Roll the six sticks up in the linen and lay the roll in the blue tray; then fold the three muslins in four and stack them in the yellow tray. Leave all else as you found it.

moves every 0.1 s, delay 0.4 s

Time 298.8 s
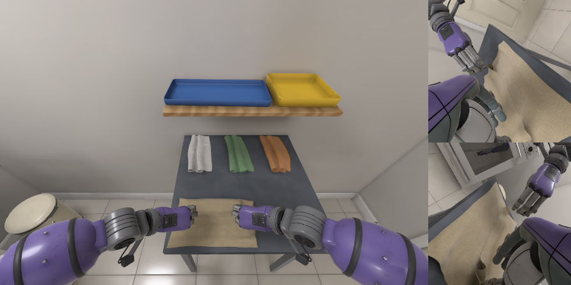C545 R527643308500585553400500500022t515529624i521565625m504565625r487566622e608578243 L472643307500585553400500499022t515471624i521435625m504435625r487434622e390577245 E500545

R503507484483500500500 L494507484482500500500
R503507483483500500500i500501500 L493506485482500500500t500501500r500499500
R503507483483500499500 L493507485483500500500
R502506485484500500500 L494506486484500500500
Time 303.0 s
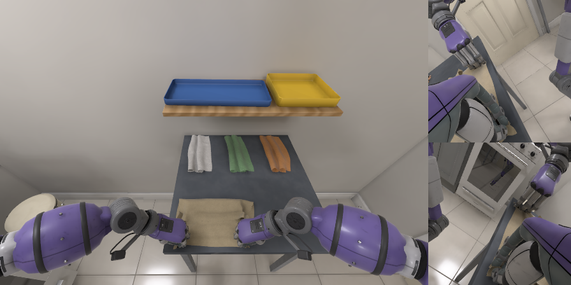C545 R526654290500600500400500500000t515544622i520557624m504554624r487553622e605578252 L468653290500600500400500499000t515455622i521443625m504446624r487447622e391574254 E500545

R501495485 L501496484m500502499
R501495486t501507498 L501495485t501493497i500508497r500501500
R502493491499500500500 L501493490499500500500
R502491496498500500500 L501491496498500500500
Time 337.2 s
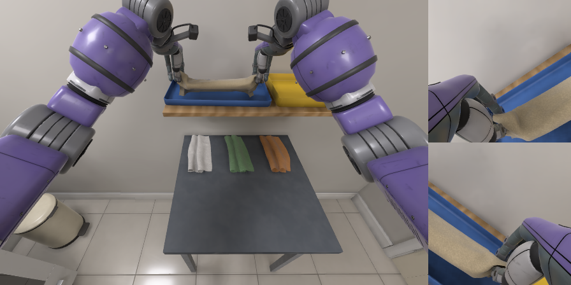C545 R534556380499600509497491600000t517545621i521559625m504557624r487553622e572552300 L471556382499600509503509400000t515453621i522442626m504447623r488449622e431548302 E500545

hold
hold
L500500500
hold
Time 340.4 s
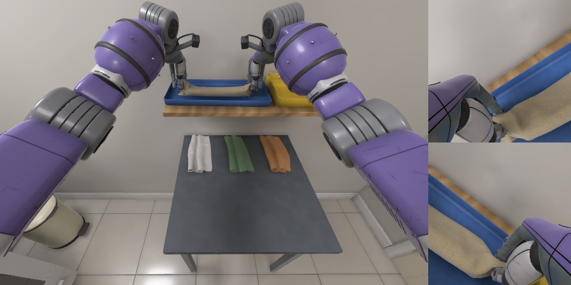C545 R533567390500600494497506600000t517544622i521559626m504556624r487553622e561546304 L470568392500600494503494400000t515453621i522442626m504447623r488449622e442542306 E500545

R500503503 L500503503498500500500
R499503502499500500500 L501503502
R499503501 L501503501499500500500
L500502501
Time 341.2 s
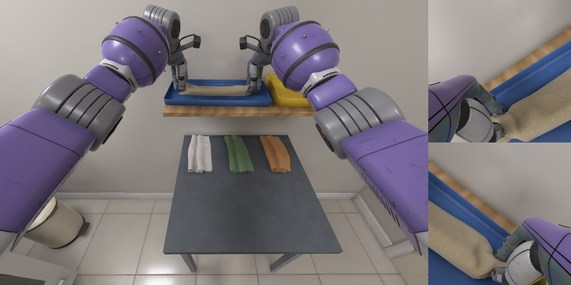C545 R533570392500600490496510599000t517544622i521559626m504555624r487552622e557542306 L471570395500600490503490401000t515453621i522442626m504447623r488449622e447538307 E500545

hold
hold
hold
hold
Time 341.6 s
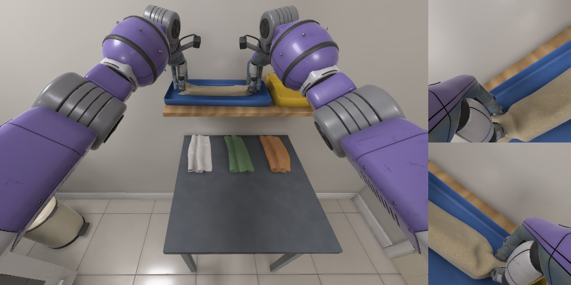C545 R533570393500599489496511599000t517544622i521559626m504555624r487552622e556541306 L471570395500599490503490401000t515453621i522442626m504447623r488449622e448537307 E500545

hold
hold
hold
hold
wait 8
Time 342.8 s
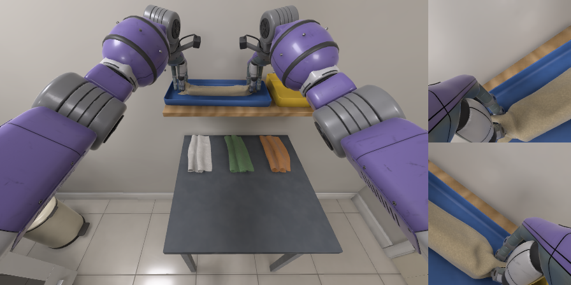C545 R533570393500599489496511599000t517544622i521559626m504555624r487552622e556541306 L471570395500599490503490401000t515453621i522442626m504447623r488449622e448537307 E500545

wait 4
Rt501514495i499486495 Lm501503499
Rt500509496i499488496m501498499 Lt502490496i498513496m500502500r500499500
Rt500507497i500489496m501499499 Lt501500500i498507498m500498501r500495500
Rt499504498i500491497m501500500r500502500 Lt500511502i499500499m500493501r500492500
Rt499497500i500496498m500502500r500505500 Lt501512502i499498499m500493501r500492500
Rt498492502i499501499m500504501r500508500 Lt501512503
Rt498491502i500502500 Lt500505501
Rt499492502i500503501r500504500
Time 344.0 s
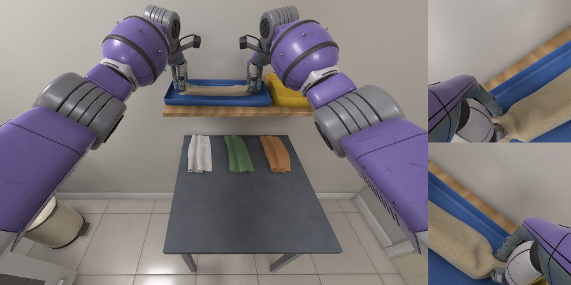C545 R533570393500599489496511599000t517544622i521558626m504555624r487552622e556541306 L471570395500599490503490401000t514455622i521442626m504446624r488446622e448537307 E500545

Rt500496501i500503501m500502501r500502500 Lt500501500i500498500m500498500r500498500
Rt500496500i500504500m500504500r500504500 Lt500503500i500496500m500496500r500496500
Lm500497500
hold
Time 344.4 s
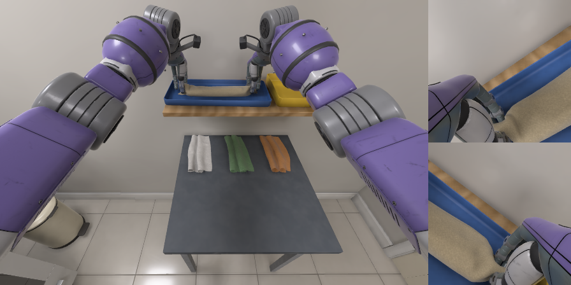C545 R533570393500599489496511599009t515535624i521559625m504559625r487559622e556541306 L471570395500599490503490401012t515467624i521440625m504440625r488440622e448537307 E500545

Ri500501500r500501500 Lt500502500i500498500m500498500r500498500
Rt500496500i500504500m500504500r500504500 Lt500503500i500497500m500496500r500496500
Lr500497500
hold
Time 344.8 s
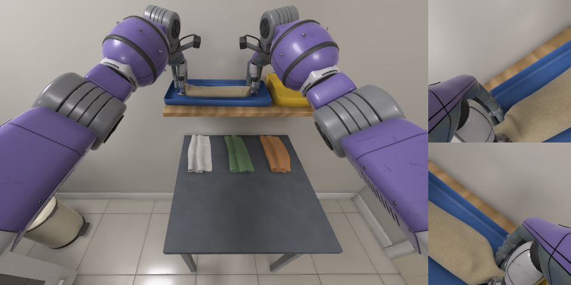C545 R533570393500599489496511599017t515531624i521563625m504563625r487563622e556541306 L471570395500599490503490401018t515470624i521437625m504437625r488436622e448537307 E500545

Lt501502500i500498500m500499500r500499500
R501500500t500497500i500503500m500503500r500503500 L499499500t501503500i500497500m500497500r500497500
R502499500t500498500i500501500m500501500r500501500 L498498500t500502500i500498500m500499500r500499500
R503496500t500497500i500503500m500503500r500503500 L497496500t500503500i500497500m500497500r500497500
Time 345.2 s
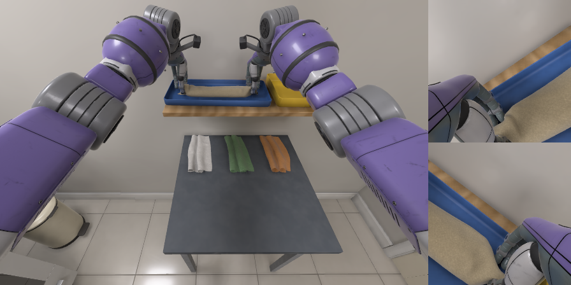C545 R533570393500599489496511599025t515527624i521567625m504567625r487567622e556541306 L471570395500599490503490401024t514473624i521434625m504433625r487433622e448537307 E500545

R504494500 L496494500r500498500
R505491499501500500500t501498500i500503500m500503500r500503500 L495491499t500503500i500498500m500498500r500498500
R505489498 L495489498501500500500r500499500
R504484495503500500500 L496484496503500500500t500501500
R502479493504500500500t500499500 L497480493504500500500
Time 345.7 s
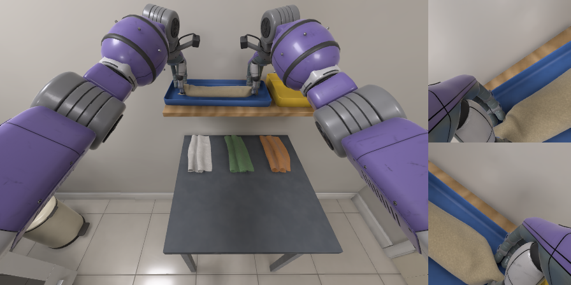C545 R534570393500599489496511599028t514525624i521568625m504569625r487569622e556541306 L470570395500599490503490401029t515475624i521431625m504431625r487431622e447537307 E500545

R502480492504500500500 L498479492504500500500
R501484494503500500500 L499484494503500500500
R501491497 L500492497
L501497499
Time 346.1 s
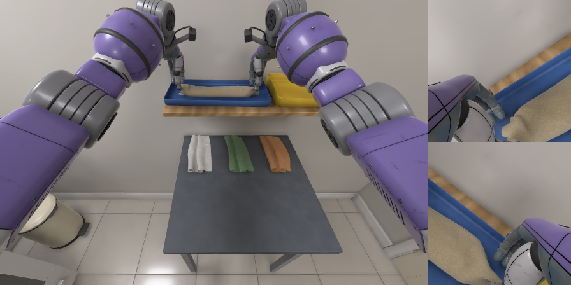C545 R535564392500600492496508600034t515523624i521571625m504572625r487572622e559541305 L468565394500600491503491400034t515478624i521429625m504429625r487428622e445537307 E500545

L500500500500500500500
L500500500
R500500499 L500500499
R500496493503498500500 L500497494502502500500e489504498
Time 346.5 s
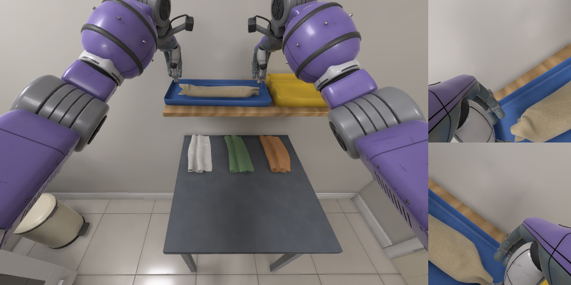C545 R536558390500600496497504600034t515522624i521572625m504572625r487572622e562541305 L468558392500600496503496400034t515478624i521429625m504429625r487428622e440538306 E500545

R500492484505495501500e521513493 L500494486504505500500e479511496
R500487472508492501500 L500489476506509499500
R501483461510488501500 L500485466508513499500
R501487455510486501500 L499485460508515499500
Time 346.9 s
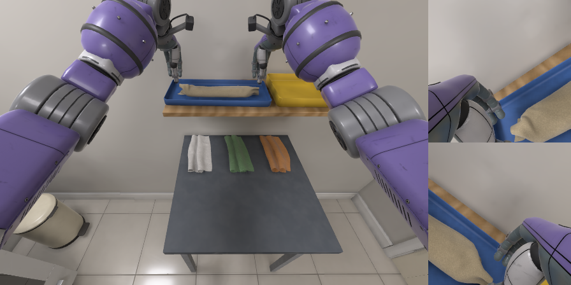C545 R536557389500600496496504600034t515522624i521572625m504572625r487572622e562541305 L468558392500600496503496400034t515478624i521429625m504429625r487428622e440538306 E500545

R501494453508485500500 L499490458508515500500
R500500453507484499500 L500496458507515501500
R501502452506483499500 L500500456506516501500
R499507455505482499500 L500502456506516501500
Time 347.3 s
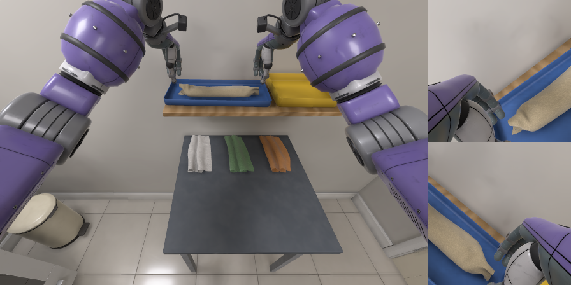C545 R536552379499600508485492599034t515522624i521572625m504572625r487572622e573549300 L468553383501600505491505401034t515478624i521429625m504429625r487428622e429545302 E500545

R497513459504482498500 L500504456506516501500
R492522465503482497500 L501511460504517501500
R489528470501482496500 L503519466502517502500e478513478
R487533473500482496500 L504526472501517503500
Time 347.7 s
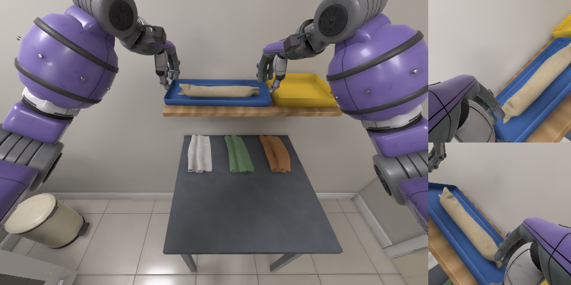C545 R536551360497598520464481591034t515522624i521572625m504572625r487572622e586558290 L468551366502599517470516406034t515478624i521429625m504429625r487428622e416553295 E500545

R487534474500482495500 L505530474501517504500
R487535475501482495500 L506532475501517504500
R488535477501483496500 L506532476500516504500
R488538481500483496500 L506533478500516505500
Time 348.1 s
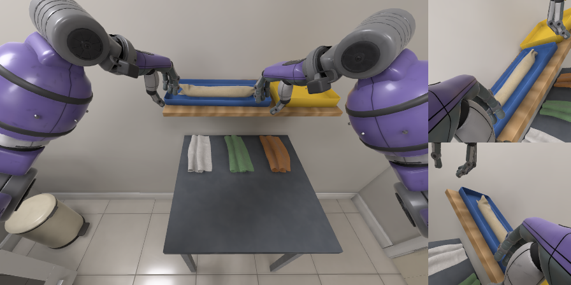C545 R534557347496597524444478580034t515522624i521572625m504572625r487572622e594566281 L468554351504597523451522416034t515478624i521429625m504429625r487428622e406560286 E500545

R488541486499482495500 L506535480500517505500
R489541490499483494500 L506536485499517505500
R489541491499483494500 L505538489499516505500
R489541491499483495500 L505539491499516505500
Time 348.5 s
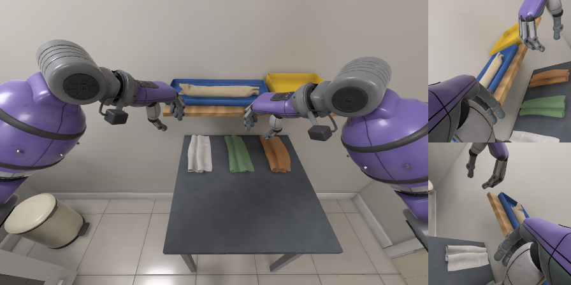C545 R528573335496597524422482560034t515522624i521572625m504572625r487572622e597573272 L471568339504597524429520432034t515478624i521429625m504429625r487428622e400566276 E500545

R489541491499483495500 L505539491499516505500
R490535492499486496500 L505539491499516505500
R492527494499489497500 L505539491499516505500
R496515497499494498500 L504534493499514504500
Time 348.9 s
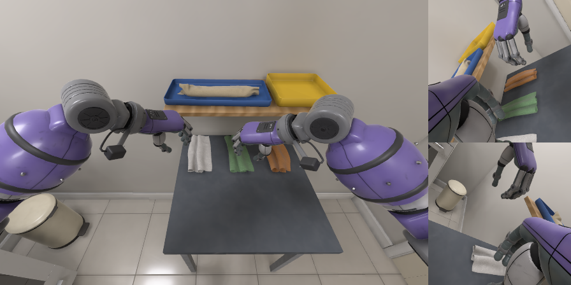C545 R524588330498597523410488541034t515522624i521572625m504572625r487572622e597577267 L473581332503597523415514449034t515478624i521429625m504429625r487428622e397570270 E500545

L504525495499511503500
R500500499 L502514496
R500499499500500500500 L501505498500502501500
R500500500
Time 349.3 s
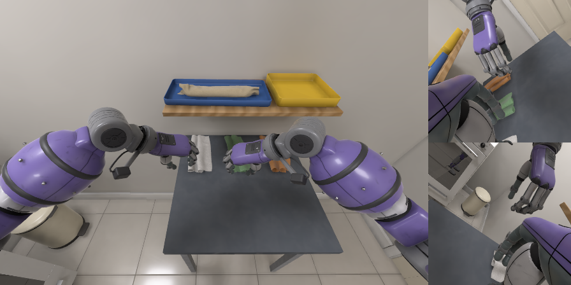C545 R519605326499598521402495519034t515522624i521572625m504572625r487572622e594580266 L475599328500598521404506473034t515478624i521429625m504429625r487428622e398574267 E500545

hold
hold
B500498500
B500495500
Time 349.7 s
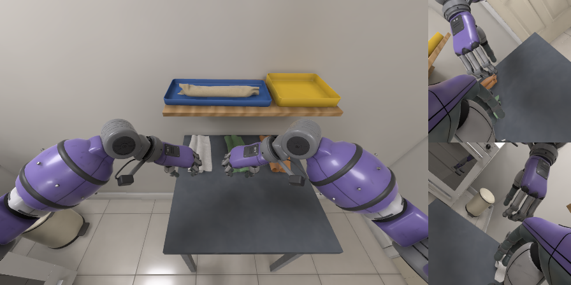C545 R519606326500598521401496517034t515522624i521572625m504572625r487572622e594581266 L476606326500598521402503483034t515478624i521429625m504429625r487428622e399575266 E500545

B501490500
B501486500
B502481500
B502477500
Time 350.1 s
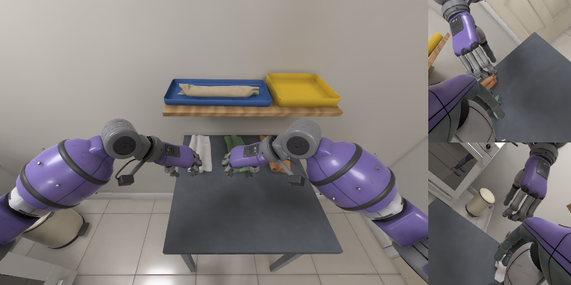C545 R519606326500598521401497517034t515522624i521572625m504572625r487572622e594581266 L477606326499598521402503483034t515478624i521429625m504429625r487428622e399575267 E500545

B502473500
B502470500
B502468500
B503466500
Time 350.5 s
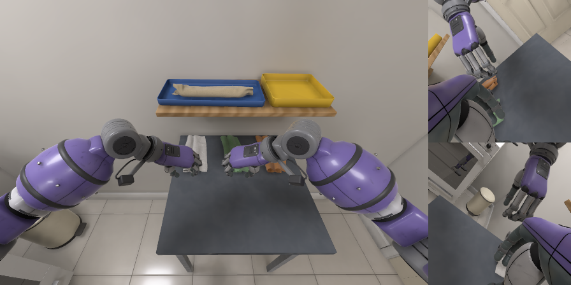C545 R521606324500598521402497517034t515522624i521572625m504572625r487572622e595580265 L479606325500598521402503483034t515478624i521429625m504429625r487428622e400575265 E500545

B503464500
B503462500
B503460500
B503461500
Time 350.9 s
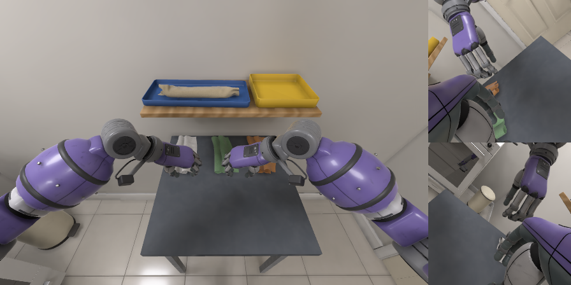C545 R522607326500598521401496517034t515522624i521572625m504572625r487572622e595582266 L479607326499598521402503482034t515478624i521429625m504429625r487428622e400576266 E500545

B503462500
B503462500
B503462500
B502464499
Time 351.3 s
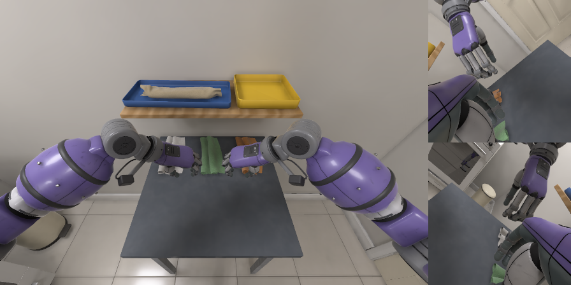C546 R519608321500598521401496515034t515522624i521572625m504572625r487572622e593582262 L476608320499598521402503481034t515478624i521429625m504429625r487428622e398577260 E500545

B502466499
B502470500
B502474501
B502478500
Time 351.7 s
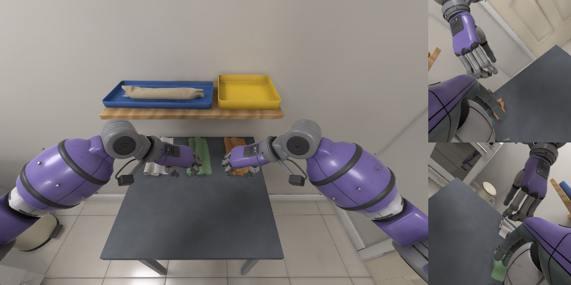C545 R521609320500598521402496517034t515522624i521572625m504572625r487572622e594583260 L479609320500598521401503483034t515478624i521429625m504429625r487428622e399578261 E500545

B502481500
B501485500
B501489500
B500493500
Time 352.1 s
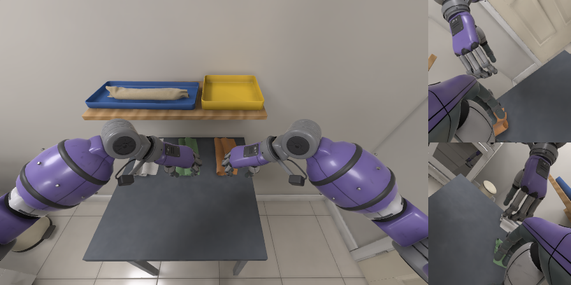C545 R522606324500598521402496518034t515522624i521572625m504572625r487572622e595580263 L479606324499598521401503483034t515478624i521429625m504429625r487428622e400575265 E500545

hold
hold
hold
hold
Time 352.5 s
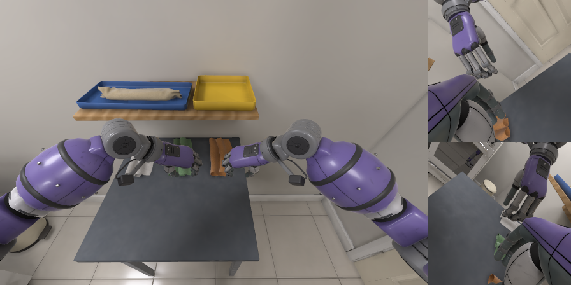C545 R519608323500598521401496516034t515522624i521572625m504572625r487572622e594582264 L476608323499598521402503482034t515478624i521429625m504429625r487428622e399577264 E500545

hold
hold
R500506499499500500500e501504501 L500506499499500500500e500506500
R500517499e503513503 L500517499e499516502
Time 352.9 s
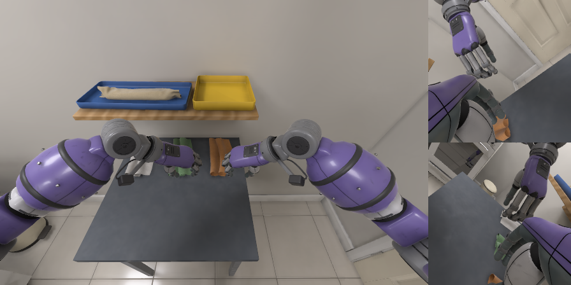C545 R519608324500598521401496516034t515522624i521572625m504572625r487572622e594582264 L476608323499598521402503482034t515478624i521429625m504429625r487428622e399577264 E500545

R500526499499500500500e505522504 L500526499499500500500e498526503
R500526499e505524505 L500526500e497528504
R500523500e505524505 L500524500e498527504
R500519501e504522506 L500518501e498524504
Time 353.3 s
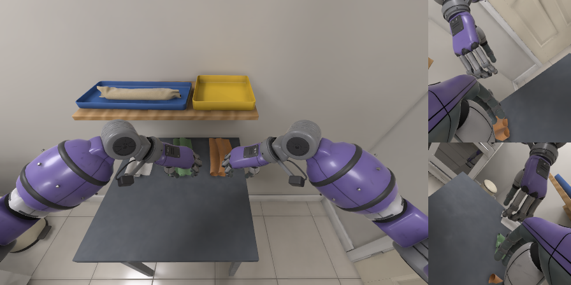C545 R518610323500598520401497516034t515522624i521572625m504572625r487572622e594582264 L476610323499598520402503482034t515478624i521429625m504429625r487428622e399577263 E500545

R500514502501500500500e504519507 L500513501501500500500e497522505
R500504502e504511507 L500504502e498514505
R500499501501500500500 L500499501501500500500e499505503
hold
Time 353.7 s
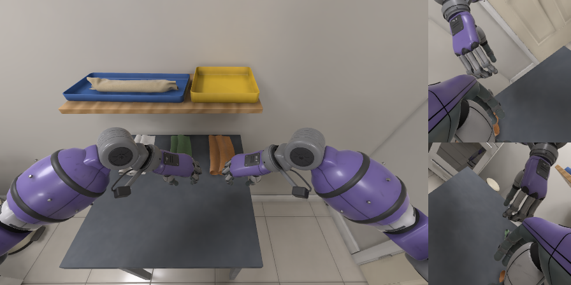C545 R518610318500598519402497518034t515522624i521572625m504572625r487572622e595581260 L476610319500598519401503484034t515478624i521429625m504429625r487428622e397578262 E500545

hold
hold
R499507508500498502500 L500501500
R497514518500496504500
